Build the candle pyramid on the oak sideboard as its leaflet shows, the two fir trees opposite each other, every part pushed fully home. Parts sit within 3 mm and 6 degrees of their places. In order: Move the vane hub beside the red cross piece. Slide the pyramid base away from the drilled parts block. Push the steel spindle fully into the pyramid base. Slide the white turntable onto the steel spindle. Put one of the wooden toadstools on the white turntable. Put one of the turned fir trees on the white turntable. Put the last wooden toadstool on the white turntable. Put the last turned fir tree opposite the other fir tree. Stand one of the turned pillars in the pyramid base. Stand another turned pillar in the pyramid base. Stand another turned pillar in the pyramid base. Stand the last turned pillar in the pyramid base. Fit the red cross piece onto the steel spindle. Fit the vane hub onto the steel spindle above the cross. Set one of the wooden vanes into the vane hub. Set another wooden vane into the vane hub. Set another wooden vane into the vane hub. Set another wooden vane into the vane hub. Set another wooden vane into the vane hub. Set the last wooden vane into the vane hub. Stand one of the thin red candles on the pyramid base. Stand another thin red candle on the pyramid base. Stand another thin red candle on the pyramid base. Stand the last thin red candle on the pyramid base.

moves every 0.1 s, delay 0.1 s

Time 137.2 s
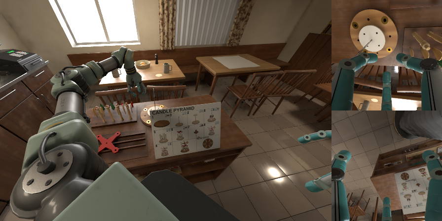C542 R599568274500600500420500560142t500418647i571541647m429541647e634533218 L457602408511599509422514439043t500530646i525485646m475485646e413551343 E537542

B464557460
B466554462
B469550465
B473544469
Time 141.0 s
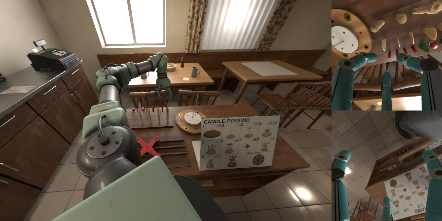C541 R609569239500600500445500583142t500418647i571541647m429541647e623533174 L498608411508600505405509471044t500530646i526485646m474485646e440553361 E556541

L441512511500501504500
L441515512500502504500
L442518513500502504500
L443521513501501504500
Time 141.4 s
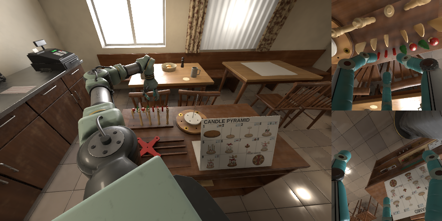C541 R609569239500600500445500583142t500418647i571541647m429541647e623533174 L477613415504600505404505472044t500530646i526485646m474485646e431553356 E556541

L445524514501501504500
L447527513
L448530513500501503500
L449532512501501503500
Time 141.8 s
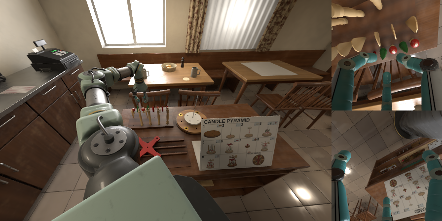C541 R609569239500600500445500583142t500418647i571541647m429541647e624533174 L457622420499600505403501474044t500530646i526485646m474485646e427554354 E556541

L452535512501501503500
L456536510501501503500
L467534507
L478528504
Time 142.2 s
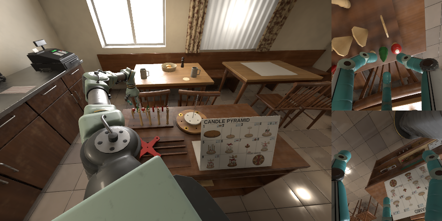C541 R609569239500600500445500583142t500418647i571541647m429541647e624533174 L440635425496600505403498475044t500530646i526485646m474485646e429556355 E556541

L490517501
hold
hold
hold
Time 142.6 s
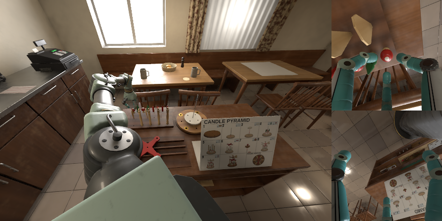C541 R609569239500600500445500583142t500418647i571541647m429541647e624533174 L434643427495600505403497476044t500530646i526485646m474485646e433559357 E556541

hold
hold
L499509499
L499519500500500501500
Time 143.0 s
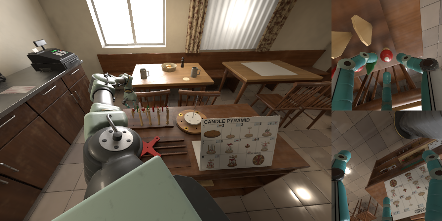C541 R609569239500600500445500583142t500418647i571541647m429541647e624533174 L434643427495600506403497475044t500530646i526485646m474485646e433559357 E556541

L499523499
L500519499
L499511498
hold
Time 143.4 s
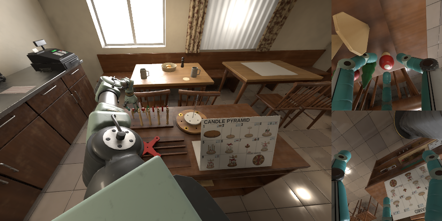C541 R609569239500600500445500583142t500418647i571541647m429541647e624533174 L434651427494600505403496475044t500530646i526485646m474485646e437563359 E556541

hold
Lt500496500i497502500m503502500
Lt500488500i490506500m510506500
hold
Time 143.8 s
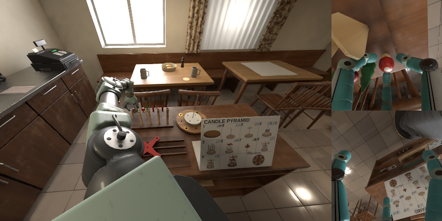C541 R609569239500600500445500583142t500418647i571541647m429541647e624533174 L433652427494600505403496475041t500528646i525486646m475486646e438563359 E556541

Lt500499500i498501500m502501500
Lt500497498i494503497m506503497
Lt500492496i489506494m511506494
Lt500489495i486508493m513508493
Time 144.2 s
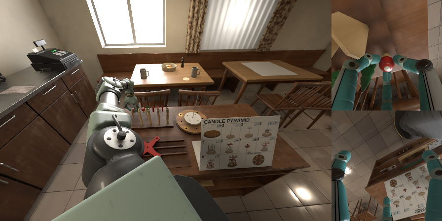C541 R609569239500600500445500583142t500418647i571541647m429541647e624533174 L433652427494600505403496475029t500522646i520489646m481489646e438563359 E556541

Lt500490496m512507494
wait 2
L500491498
L501482499
L505468500
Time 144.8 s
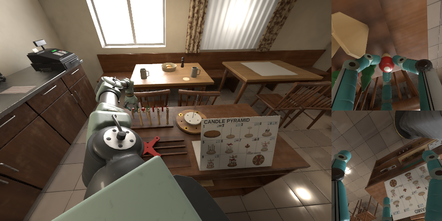C541 R609569239500600500445500583142t500418647i571541647m429541647e624533174 L433650427494600505403496476027t500521646i519489646m482490646e437563359 E556541

L510458502499501499500
L519450505499502499500
L527446509498503499500
L533444511498504499500
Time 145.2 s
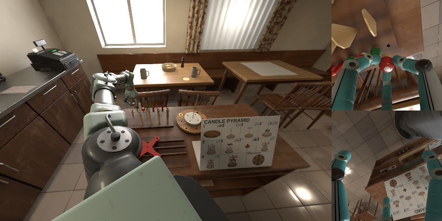C541 R609569239500600500445500583142t500418647i571541647m429541647e624533174 L438636429495600505403497477027t500521646i519489646m482490646e434558358 E556541

L536443511498504499500
Re500500503 L540446506498505499500e526485511
L544450500497505500500
L549456492497505500500
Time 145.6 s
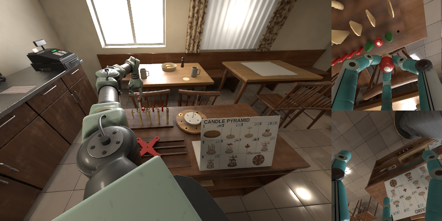C541 R609569239500600500445500583142t500418647i571541647m429541647e624533174 L451617432497600502402497482027t500521646i519489646m482490646e440555361 E556541

L553463485498505500500
L556472478498505499500
L557480473498506499500
L558488469498506499500
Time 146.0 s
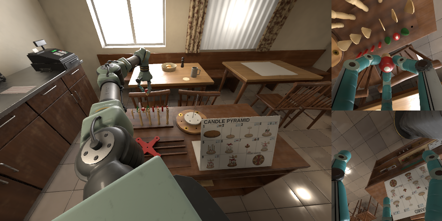C541 R609569239500600500445500583142t500418647i571541647m429541647e623533174 L470605427497600500401497488027t500521646i519489646m482490646e443550362 E556541

L557495467498505500500
L556501464499505500500
L555506463499505500500
L555509462499505499500
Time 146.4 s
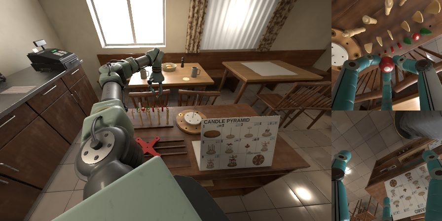C541 R609569239500600500445500583142t500418647i571541647m429541647e623533174 L490604416497600498400497495027t500521646i519489646m482490646e445549363 E556541

L554512462499505499500
L553515463499505499500
L552518464499505499500e528502507
L552521464499505499500
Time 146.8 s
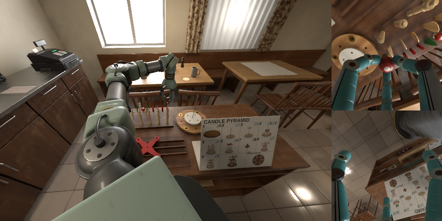C541 R609569239500600500445500583142t500418647i571541647m429541647e623533174 L509609403497600498400497501027t500521646i519489646m481490646e451551365 E556541

L552522465500505499500
L552524466500505500500
L552525469500505500500
L553528473500505499500
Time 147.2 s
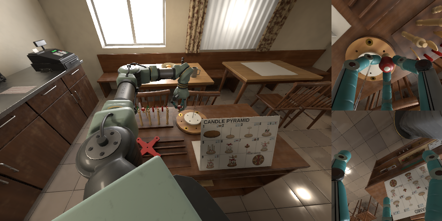C541 R609569239500600500445500583142t500418647i571541647m429541647e623533174 L528618391497600498400497507027t500521646i519489646m481490646e462553367 E556541

L554529478501505499500
L555530488502506499500
L555528499502507499500
L551524516503507499500
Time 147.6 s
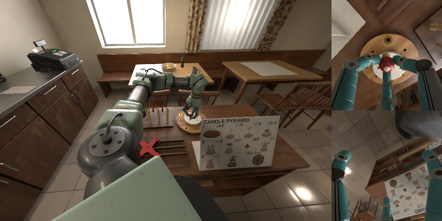C541 R609569239500600500445500583142t500418647i571541647m429541647e623533174 L547629385497600499401497514027t500521646i519489646m481490646e478558368 E556541

L544520529503507499500
L532518531503506499500
L520517524
L509511513502502500500
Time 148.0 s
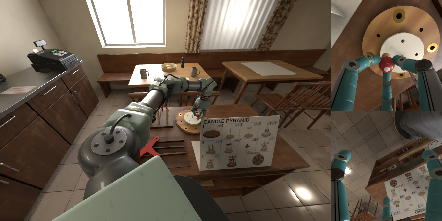C541 R608569239500600500445500583142t500418647i571541647m429541647e623533174 L562637394498600501402497522027t500521646i519489646m481490646e498563364 E556541

hold
hold
hold
R499499499
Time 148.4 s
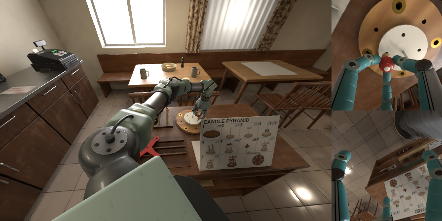C541 R608569239500600500445500583142t500418647i571541647m429541647e623533174 L564640396497600502403497523027t500521646i519489646m481490646e504565362 E556541

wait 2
L499499499
L499500499501500501500
L498503499
L499504499
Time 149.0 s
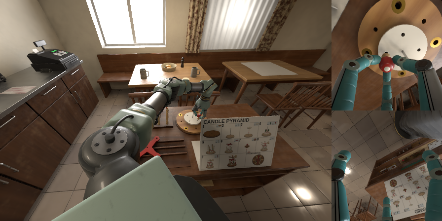C541 R608569239500600500445500583142t500418647i571541647m429541647e623533174 L563640397497600503403496523027t500521646i519489646m481490646e504565362 E556541

L499505499i488508494m512506495
L499504498
L499504498
L499503498
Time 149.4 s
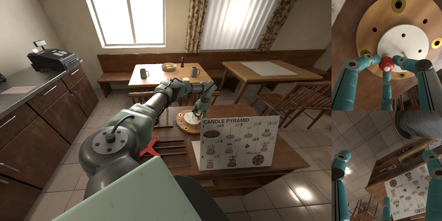C541 R608569239500600500445500583142t500418647i571541647m429541647e623533174 L563642397496600503403496523027t500521646i519490646m482489646e505567362 E556541

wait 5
L498499499
hold
hold
L498501498
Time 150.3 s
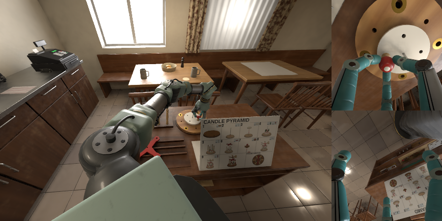C541 R608569239500600500445500583142t500418647i571541647m429541647e623533174 L563644397496600503403496523027t500521646i519490646m482489646e505567362 E556541

L499503498
L499504498
Lt500493497i490505496m508505497
L499500499t500498499i497502499m503502499
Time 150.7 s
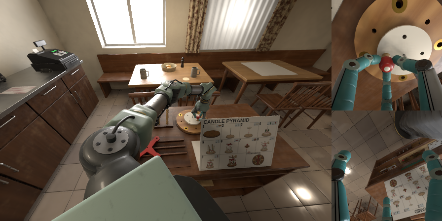C541 R608569239500600500445500583142t500418647i571541647m429541647e623533174 L563645397496600503403496523027t500521646i519490646m482489646e505568361 E556541

Lt500501500i501500500m499500500
Lt500502500i502499500m498499500
Lt500503500i503499500m497498500
Lt500504500i503498500m497498500
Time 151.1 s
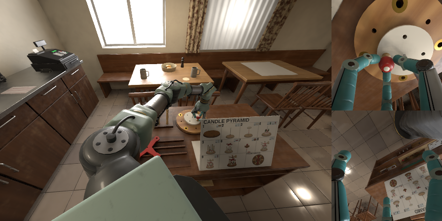C541 R608569239500600500445500583142t500418647i571541647m429541647e623533174 L563645397496600503403496523031t500523646i521488646m480489646e505568361 E556541

Lm497498500
Lt500503500i502498500m497498500
Li502499500
Lt500502500
Li501499500
Lm499500500
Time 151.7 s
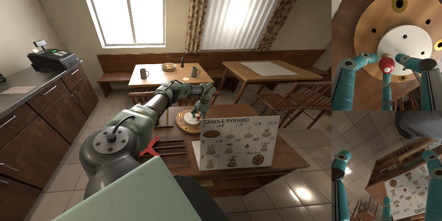C541 R608569239500600500445500583142t500418647i571541647m429541647e623533174 L563645397496600503403496523041t500528646i525486646m476486646e505568361 E556541

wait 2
L499487498
L497476496t500497500i497502500m503501500
L487466488500499500500t500499500i497502499m503501499
L475465477500497500500t500495499i493504498m507504498
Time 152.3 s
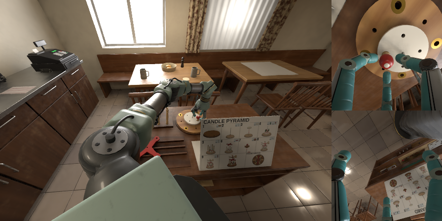C541 R608569239500600500445500583142t500418647i571541647m429541647e623533174 L563641396497600504403496523039t500527646i524486646m476486646e504566362 E556541

L464465468500496500500t500501500i499500500m500500501
L458466463500495500500t500497499i496502499m504502499
L454467463500494500500t500500501i501499501m499499501
L452467466500493500500t500498500i498502500m503502499
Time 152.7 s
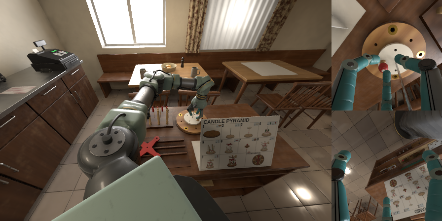C541 R608569239500600500445500583142t500418647i571541647m429541647e623533174 L551629386497600504402496518032t500525645i520488645m480488646e487559367 E556541

L449468473500493500500t500495498i493504497m507504497e448484501
Re500500502 L445469481499492500500t500499500i499501500m501501500e447485497
L442472493499491500500t500501501i503498501m497498501
L440477504500490501500t500503502m495497503
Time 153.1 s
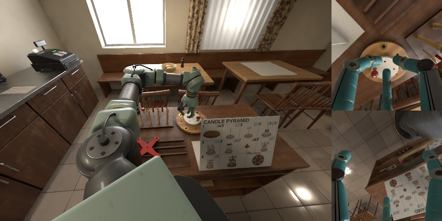C541 R609569239500600500445500583142t500418647i571541647m429541647e623533174 L533618378497600504400497509025t500523645i517490644m483490644e467554368 E556541

L440482516500490501500
L442486525500490501500i502499501
L445492533500490500500
L449497539501491500500
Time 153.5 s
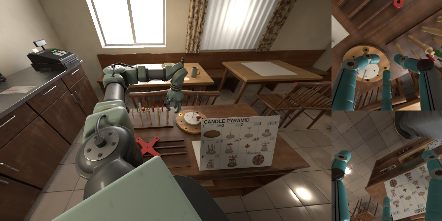C541 R609569239500600500445500583142t500418647i571541647m429541647e623533174 L512612384496600504400496497034t500525647i521488646m479487647e448552364 E556541

L452503543501491500500
L453507545501491501500
L454510545501491501500
L454512544501492500500
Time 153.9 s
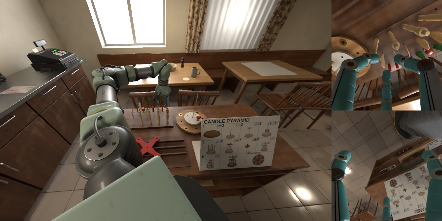C541 R609569239500600500445500583142t500418647i571541647m429541647e623533174 L495614400496600504401496485034t500525647i522488647m479487647e438553360 E556541

L454514542501492500500
L453516540501492500500
L451517537502492500500
L449519534502492500500
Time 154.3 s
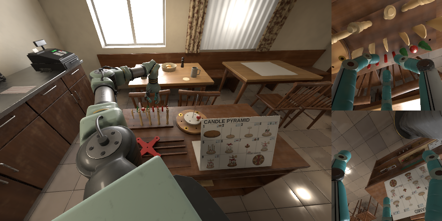C541 R609569239500600500445500583142t500418647i571541647m429541647e623533174 L479619415496600503403497476034t500525647i522488647m479487647e436554359 E556541

L446520528502492500500
L444521522501491500500
L442521514501492500500
L443521508501492500500
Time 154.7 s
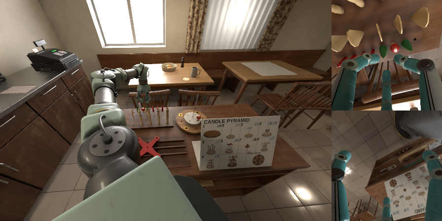C541 R609569239500600500445500583142t500418647i571541647m429541647e623533174 L460627425495600504406497466034t500525647i522488647m479487647e435555359 E556541

L454521504501494501500
L468520501501496501500
L484513499
L494505499501499500500
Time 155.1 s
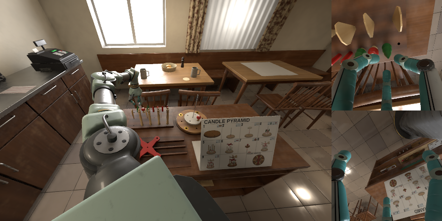C541 R609569239500600500445500583142t500418647i571541647m429541647e624533174 L445635427495600504409497459034t500525647i522488647m479487647e434557358 E556541

hold
L499498498
hold
hold
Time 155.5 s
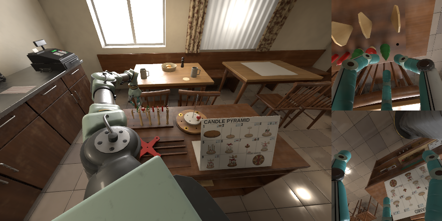C541 R609569239500600500445500583142t500418647i571541647m429541647e623533174 L444636428495600505409497459034t500525647i522488647m479487647e434557358 E556541

hold
hold
L501498498
L502499498
hold
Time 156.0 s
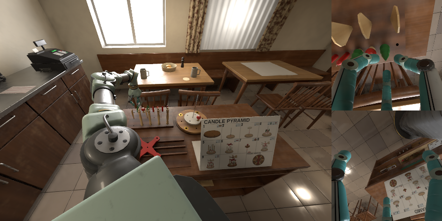C541 R609569239500600500445500583142t500418647i571541647m429541647e624533174 L444636427495600505409497459034t500525647i522488647m479487647e434557358 E556541

hold
hold
L499506499
L499514499
L500521499
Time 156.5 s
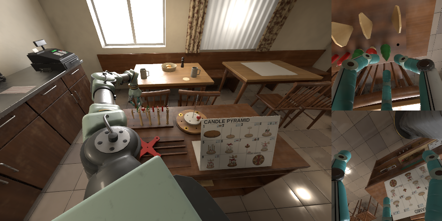C541 R609569239500600500445500583142t500418647i571541647m429541647e624533174 L444637428495600505409497459034t500525647i522488647m479487647e434557358 E556541

L500522498
L500519498
L500514498
L500507499
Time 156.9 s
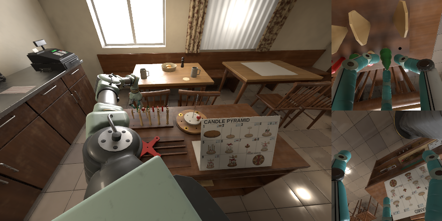C541 R609569239500600500445500583142t500418647i571541647m429541647e624533174 L444645427495600505409497459034t500525647i522488647m479487647e437560359 E556541

hold
hold
L500498498t500496500i496502500m504503500
Lt500488500i489506500m511507500
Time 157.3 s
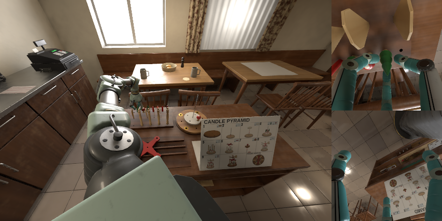C541 R609569239500600500445500583142t500418647i571541647m429541647e624533174 L444647428495600505409497459034t500525647i522488647m479487647e439561360 E556541

Lt500488500m511507500
Lt500493500i494503500m506503499
Lt500496498i494503497m506503496
Lt500493496i490506494m511506493
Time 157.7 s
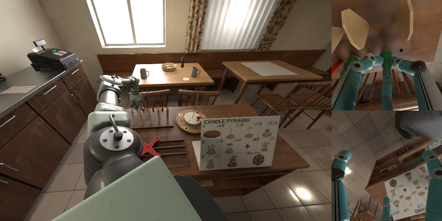C541 R609569239500600500445500583142t500418647i571541647m429541647e624533174 L444647428495600505409497459015t500515647i514492647m487493648e438561360 E556541

Lt500490494i486508491m515508491
Lm513508493
Li488507493
hold
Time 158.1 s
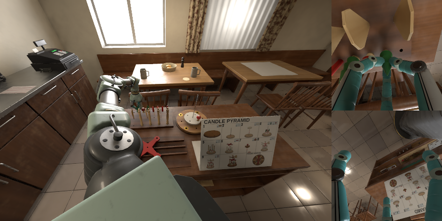C541 R609569239500600500445500583142t500418647i571541647m429541647e624533174 L444647428495600505409497459012t500514646i512493646m488493646e438561360 E556541

Li489507494
hold
hold
hold
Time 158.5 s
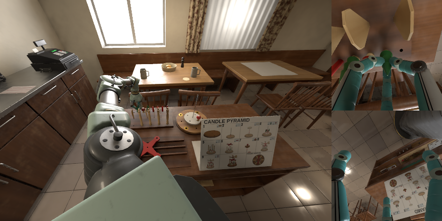C541 R609569239500600500445500583142t500418647i571541647m429541647e624533174 L444647428495600505409497459012t500514646i512493646m488494646e438561360 E556541

L500491498
L501482499
L505469502500503500500
L511460506500506500500
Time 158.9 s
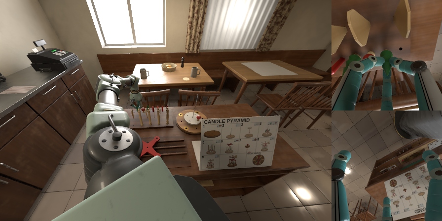C541 R609569239500600500445500583142t500418647i571541647m429541647e623533174 L444644428495600505409497459012t500514646i512493646m488494646e437560359 E556541

L523454512499511500500
L533452516499514500500
L544453515499518500500
L550457509499520500500
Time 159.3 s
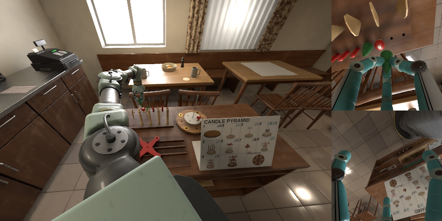C541 R609569239500600500445500583142t500418647i571541647m429541647e624533174 L453629433496600505404497472012t500514646i512493646m488494646e441557361 E556541

L554463499499521500500
L557470490499521500500
L559478481499522500500
L560485475499521500500
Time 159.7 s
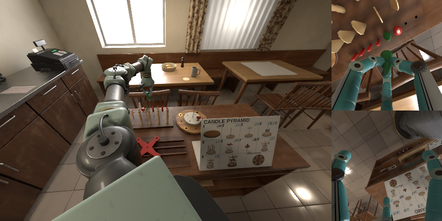C541 R609569239500600500445500583142t500418647i571541647m429541647e623533174 L472617433497600504400497497012t500514646i512493646m488494646e448554364 E556541

L559492470499520500500
L559498467499519500500
Re500499502 L557502465499519499500e513497504
L556506464499519499500
